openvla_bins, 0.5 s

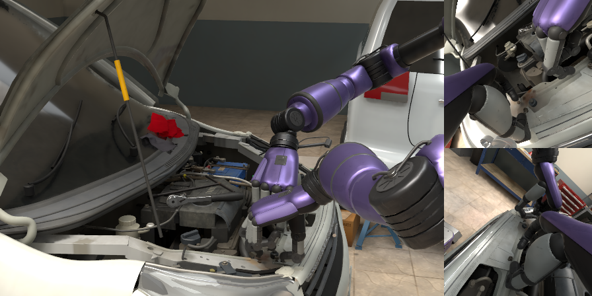R 185 242 1738, -4 98 21, -25 19 -95, 23, tips 29 47 195, 29 117 198, 11 76 130, -17 70 115, -37 68 104. L 132 299 1542, -8 95 29, 96 16 -24, 23, tips 30 -47 195, 29 -117 198, 11 -76 130, -17 -70 115, -37 -69 104. Camera 726, 1 -96 -27

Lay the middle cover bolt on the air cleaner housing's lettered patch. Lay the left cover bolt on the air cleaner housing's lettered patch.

129 129 130 128 128 128 30 129 130 128 128 123 128 128 128 128 128 128 128 128 128 128 129 129 129 128 128 128 30 128 126 128 128 132 128 128 128 128 128 128 128 128 128 128
